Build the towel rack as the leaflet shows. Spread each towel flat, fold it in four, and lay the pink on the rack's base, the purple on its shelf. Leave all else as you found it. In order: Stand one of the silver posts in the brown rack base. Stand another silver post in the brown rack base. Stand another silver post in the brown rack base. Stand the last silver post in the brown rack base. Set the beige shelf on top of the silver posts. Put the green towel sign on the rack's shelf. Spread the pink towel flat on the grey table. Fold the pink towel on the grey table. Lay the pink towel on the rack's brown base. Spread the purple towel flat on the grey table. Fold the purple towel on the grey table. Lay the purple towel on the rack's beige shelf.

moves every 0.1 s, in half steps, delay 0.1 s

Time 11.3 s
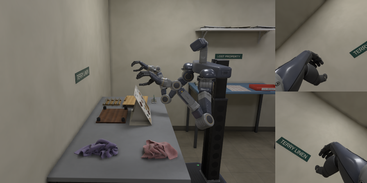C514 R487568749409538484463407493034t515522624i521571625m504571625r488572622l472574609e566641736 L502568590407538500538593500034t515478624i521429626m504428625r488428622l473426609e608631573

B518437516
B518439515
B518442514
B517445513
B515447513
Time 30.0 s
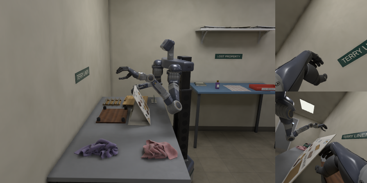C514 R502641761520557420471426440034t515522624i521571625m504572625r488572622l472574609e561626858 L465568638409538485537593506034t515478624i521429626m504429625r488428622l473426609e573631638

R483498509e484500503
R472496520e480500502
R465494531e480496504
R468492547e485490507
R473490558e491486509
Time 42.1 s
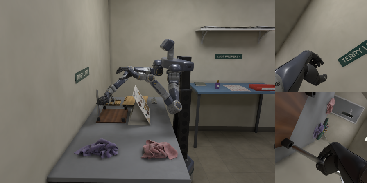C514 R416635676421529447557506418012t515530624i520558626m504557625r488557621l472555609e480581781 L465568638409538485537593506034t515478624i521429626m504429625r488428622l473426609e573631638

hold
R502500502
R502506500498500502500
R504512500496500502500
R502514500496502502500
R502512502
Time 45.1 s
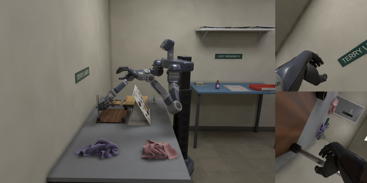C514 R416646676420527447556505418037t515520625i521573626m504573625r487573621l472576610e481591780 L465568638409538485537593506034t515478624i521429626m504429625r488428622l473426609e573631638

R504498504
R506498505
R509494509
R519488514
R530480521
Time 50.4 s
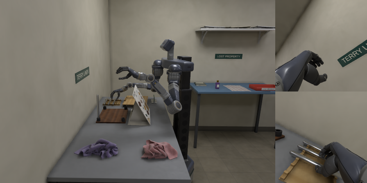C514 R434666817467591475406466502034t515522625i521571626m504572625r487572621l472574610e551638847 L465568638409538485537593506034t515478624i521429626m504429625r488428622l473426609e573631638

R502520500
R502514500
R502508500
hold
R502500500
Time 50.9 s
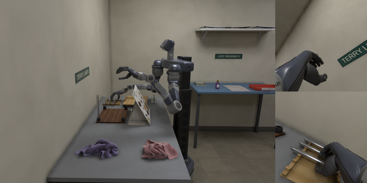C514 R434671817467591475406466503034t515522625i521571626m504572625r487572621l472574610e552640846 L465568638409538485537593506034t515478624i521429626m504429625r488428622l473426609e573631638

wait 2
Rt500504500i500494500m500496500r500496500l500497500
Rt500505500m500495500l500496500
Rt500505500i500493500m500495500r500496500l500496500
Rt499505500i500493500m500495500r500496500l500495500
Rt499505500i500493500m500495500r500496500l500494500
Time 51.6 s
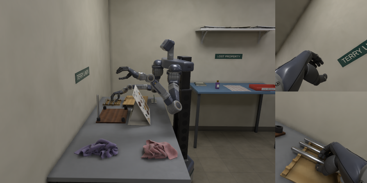C514 R434671817467591475406466502023t516528625i521564626m504567625r487568621l472570610e552640846 L465568638409538485537593506034t515478624i521429626m504429625r488428622l473426609e573631638

Rt500505500i500493500m500495500r500496500l500494499
Rt500500499i500497500m500495500r500496500l500494499
Ri500498499m500495500r500496500l500494500
Rm500495500r500496500
Rt500501500m500494500r500496500l500495500
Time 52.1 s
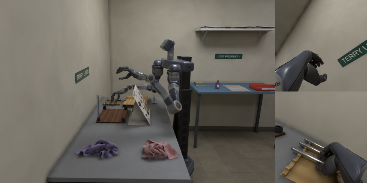C514 R434671817467591475406466503016t515528624i521559626m504558626r487561621l472559609e552640846 L465568638409538485537593506034t515478624i521429626m504429625r488428622l473426609e573631638

Rt501507499i500494499m500499499r500491500l500495500
Rt501514497i500491498m500498498l500496500
Rt502519494i499489496m500497497r501498499l501499500
Rr501496498l501498499
Rt501520494i499490496m500496498
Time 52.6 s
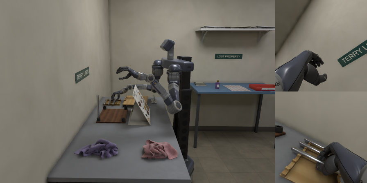C514 R434671817467591475406466502013t515529624i521557626m504557625r487557622l472557610e552640846 L465568638409538485537593506034t515478624i521429626m504429625r488428622l473426609e573631638

Rt501518495r500497499
Rm500496499l500499500
Rr501497499
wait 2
R502496500
R502488500
R502476500
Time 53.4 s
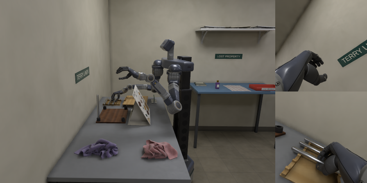C514 R434670816467591475406466502013t515529624i521557626m504557625r488556622l472556610e552640846 L465568638409538485537593506034t515478624i521429626m504429625r488428622l473426609e573631638

R502460500
R502446498
R503442490502496504500
R504444478503490510500
R508450455507482517500e499490508
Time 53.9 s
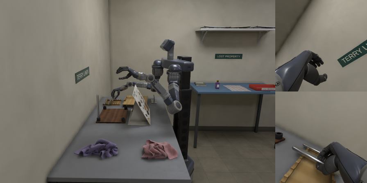C514 R434659816466591475406465501013t515529624i521557626m504557625r488556622l472556609e550638848 L465568638409538485537593506034t515478624i521429626m504429625r488428622l473426609e573631638

R512456435510476523500t500519494l501499500e503494506
R515460421512470529500e502496504
R513462415511468533500e497492508
R514464413511466533500e489484515
R514464411511466531500e476476522
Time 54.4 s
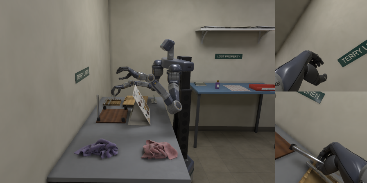C514 R436646795450582473422443472013t515529624i521557626m504557625r488556622l473555610e550635851 L465568638409538485537593506034t515478624i521429626m504429625r488428622l473426609e573631638

R514464413511466531500e466466527
R514464413511466531500e453454532
R513464415511466531500r500497498l499499500e439442533
R513464415511466533500e425428530
R513464415511466533500e414416523
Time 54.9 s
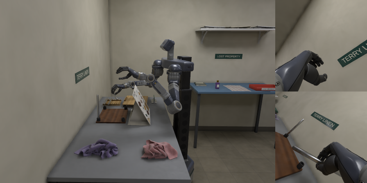C514 R439637772439570464452431446013t515529624i521557626m504557625r488555622l473555610e540626857 L465568638409538485537593506034t515478624i521429626m504429625r488428622l473426609e573631638

R513466415511466531500e407416510
R514466413511466531500e406422492
R513468415511468533500i499490497m500498499r500499499l500498499e410428478
R515476417511468533500e416438469
R519484419511466531500
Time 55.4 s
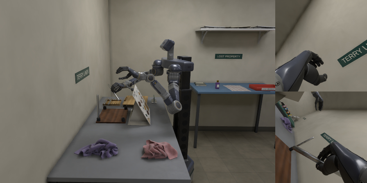C514 R441628748433555450495429429013t515529624i521557626m504557625r487555621l472554609e515604858 L465568638409538485537593506034t515478624i521429626m504429625r488428622l473426609e573631638

R521494420511466531500
R523502422511466533500
R523502422511466533500
R523502422513468531500
R523502422513468531500e444462425
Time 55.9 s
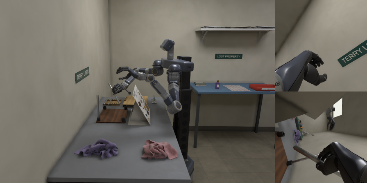C514 R447626724437541434539443428013t516530624i520558626m504557625r487555621l472553609e496592844 L465568638409538485537593506034t515478624i521429626m504429625r488428622l473426609e573631638

R523502422511466531500t499519494i500488496r501500500l501500500e449460419
R523502422511466531500e453460414
R523502422511468531500
R521502422511468533500
R521502422513466533500
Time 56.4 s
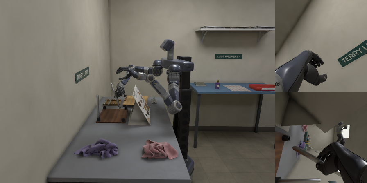C514 R453627701449532420574469441013t515529624i521557626m504557625r488556621l473554609e483582822 L465568638409538485537593506034t515478624i521429626m504429625r488428622l473426609e573631638

R521500422513466531500
R521500424511468531500e491472395
R523506438510468527500
R524510452506466521500
R524516474503466512500
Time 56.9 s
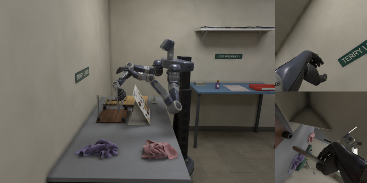C514 R459628679469529410594500467013t515529624i521557626m504557625r488556621l473554609e479575794 L465568638409538485537593506034t515478624i521429626m504429625r488428622l473426609e573631638

R527522492501466506500
R526524502502468502500
R524522506500470500500t498519494i499489496e505542462
R520516506500478500500e506538472
R514512505500486500500e506522478
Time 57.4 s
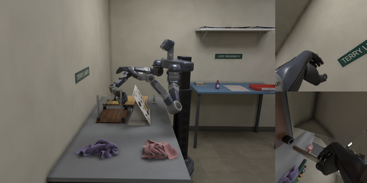C514 R468635676499530405600506501013t515529624i521557626m504557625r488556621l473554609e481584779 L465568638409538485537593506034t515478624i521429626m504429625r488428622l473426609e573631638

R508504505500492500500e505512486
Re503506492
hold
hold
hold
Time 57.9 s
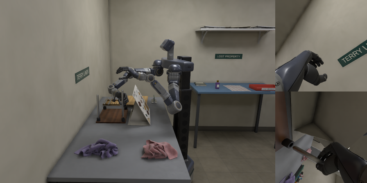C514 R469636676504530405600506506013t515530624i521557626m504557625r488556621l473554609e481585778 L465568638409538485537593506034t515478624i521429626m504429625r488428622l473426609e573631638

hold
hold
R502496504
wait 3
R504502502
R504506504
R506510505
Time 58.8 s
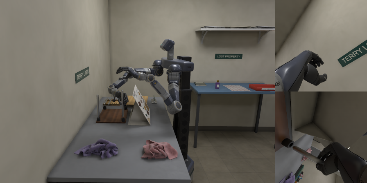C514 R469636676504530405600506506013t515530624i521557626m504557625r488556621l473554609e481585778 L465568638409538485537593506034t515478624i521429626m504429625r488428622l473426609e573631638

R506512505
R504512504
R502512502
R504514502
R504516502
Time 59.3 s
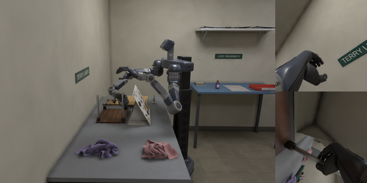C514 R470640676504530405600506506013t515530624i521557626m504557625r488556621l473554609e481588778 L465568638409538485537593506034t515478624i521429626m504429625r488428622l473426609e573631638

R502518504t498519494r499500500l499499500
R502518504
R502514502
R502510502
Rt498519494l501498499
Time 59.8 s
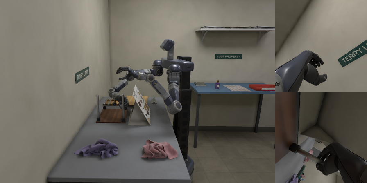C514 R470645676504530405600506506013t515530624i521557626m504557625r487556621l471554610e482591776 L465568638409538485537593506034t515478624i521429626m504429625r488428622l473426609e573631638

hold
hold
Rt499510497i500494498m500499500l500499500
Rt500501500i500499500m500499500l499500500
Rt500499500i500501500m500502500r500502500l500502500
Rt500498500i500503500m500503500r500503500
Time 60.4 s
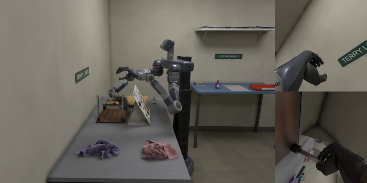C514 R469645676504530405600506506014t515529625i521558626m504557625r487556621l472554609e482591776 L465568638409538485537593506034t515478624i521429626m504429625r488428622l473426609e573631638

Rt499497500i500504500m500504500r500505500l500505500
Rt500493500i500511499m500509500r500510500l499510500
Rt500491500i500513499m500513500r500514500l500514500
Rt500495500l500515500
Rt500499500
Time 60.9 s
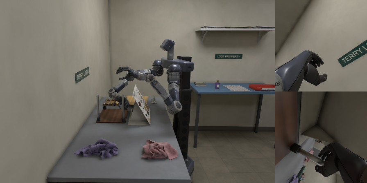C514 R469645676504530405600506506032t515521625i521569626m504568625r487568621l471566609e482591776 L465568638409538485537593506034t515478624i521429626m504429625r488428622l473426609e573631638

Ri500501500l501505500
hold
hold
hold
R502498504
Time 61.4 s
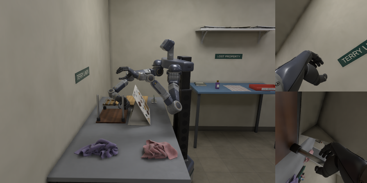C514 R469645676504530405600506506038t515520625i521573626m504573625r487573621l473576609e482591776 L465568638409538485537593506034t515478624i521429626m504429625r488428622l473426609e573631638

R503496510
R503492516
R502484528
R498474542
R497470554500502498500
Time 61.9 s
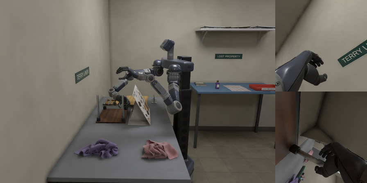C514 R469643681504530405600506506038t515520625i521573626m504573625r487573621l473576609e480587783 L465568638409538485537593506034t515478624i521429626m504429625r488428622l473426609e573631638

R495470560500504496500e491468555
R489474559499510490500e493476558
R479480554496518482500e497496558
R471486554494526473500
R465490551493532467500
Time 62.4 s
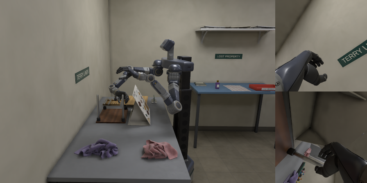C514 R465636696496528404600495494038t515520625i521573626m504573625r487573621l473576609e479583801 L465568638409538485537593506034t515478624i521429626m504429625r488428622l473426609e573631638

R461492551493536465500
R461494551493536465500
R462494549493536465500
R462492547493536465500e517516558
R462492549493536467500e519514556
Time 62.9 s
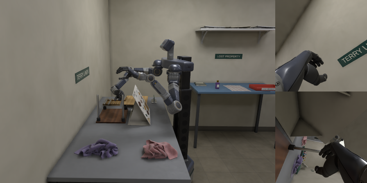C514 R453635709472528408585462463038t515520625i521573626m504573625r487573621l473576609e482589819 L465568638409538485537593506034t515478624i521429626m504429625r488428622l473426609e573631638

R462492549493536467500e521516554
R460490549491538465500e524514552
R460492547493538465500
R460492547493536465500
R462490547493536465500
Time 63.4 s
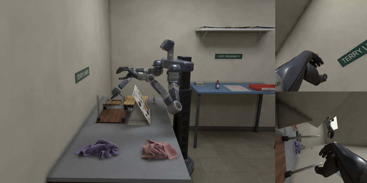C514 R442633722453534418554438443038t515520625i521573626m504573625r487573621l473576609e488592832 L465568638409538485537593506034t515478624i521429626m504429625r488428622l473426609e573631638

R465494553493536467500
R468498563493536467500
R477508576493536465500e546516552
R486516589493536465500e553516555
R492522598493536467500e563518558
